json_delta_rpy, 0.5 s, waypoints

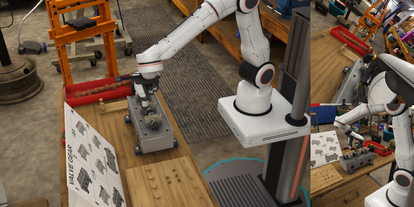R 559 -2 151, -1 1 -100, -4 -100 -1, 2, tips 25 49 155, 25 84 157, 9 62 100, -14 57 92, -30 55 81. Base. Camera 758 1172 958, -17 -81 -56, -97 24 -5

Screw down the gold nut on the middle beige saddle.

{"arm": {"position": {"x": 1.6, "y": -4.3, "z": 2.5}, "rotation": {"roll": -0.4, "pitch": -0.7, "yaw": 50.4}, "thumb": {"thumb_x": -0.6, "thumb_y": 0.0, "thumb_z": 0.0}, "index": {"index_x": -0.1, "index_y": -0.9, "index_z": -0.1}, "middle": {"middle_x": -0.2, "middle_y": -0.2, "middle_z": 5.4}, "ring": {"ring_x": 0.0, "ring_y": 0.2, "ring_z": 1.4}, "little": {"little_x": 0.1, "little_y": 0.6, "little_z": 3.7}}, "base": {"forward": 0.0, "left": -0.1, "turn_left": 0.0}}
